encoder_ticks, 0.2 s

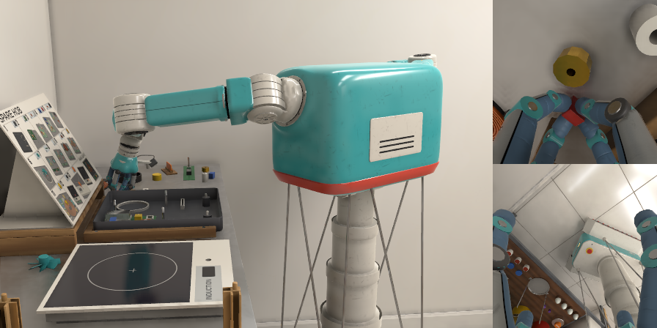R joints 72 77 -68 121 -87 84 81, 391 -302 927, -1 1 -100, -93 37 1, 126, tips 0 -73 123, 72 0 123, 0 72 123, -72 0 123. L joints 60 67 -69 83 -112 69 -107, 549 453 822, 23 20 -95, -74 -60 -30, 8, tips 0 10 123, 14 0 124, 0 -12 123, -13 0 123. Torso joints 416. Base. Camera -975 1045 1296, 80 -56 -24, -58 -82 0
2865,2922,1271,3427,1055,3001,2973,126,0,-73,123,72,0,123,0,72,123,-72,0,123,2734,2808,1259,2996,776,2837,832,8,0,10,123,14,0,124,0,-12,123,-13,0,123,416,0,0,2048

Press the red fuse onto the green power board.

2865,2923,1271,3427,1055,3001,2974,126,0,-73,123,72,0,123,0,72,123,-72,0,123,2728,2811,1260,2995,787,2803,747,0,0,4,120,2,0,118,0,-1,118,-1,0,117,416,0,0,2048
